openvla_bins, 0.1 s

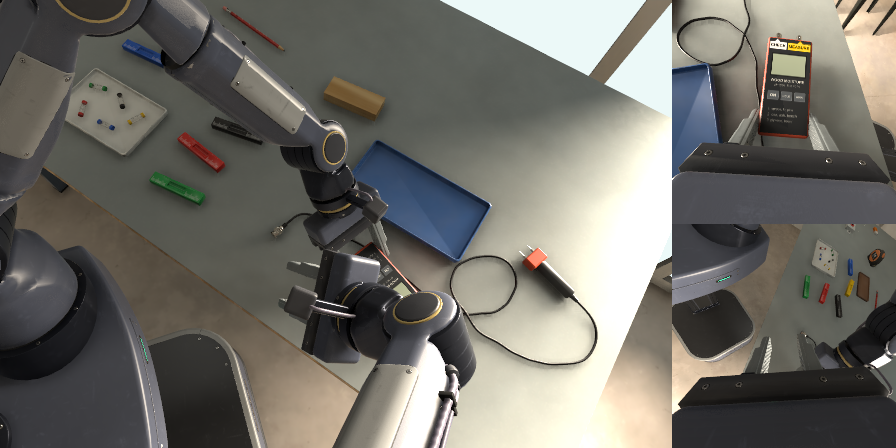R -51 77 598, -59 -11 80, 22 -98 2, 36. L 44 62 768, 33 74 59, -77 57 -29, 65. Camera 1572, 4 -40 -92

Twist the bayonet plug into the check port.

126 123 137 124 129 116 83 123 114 126 123 123 127 127
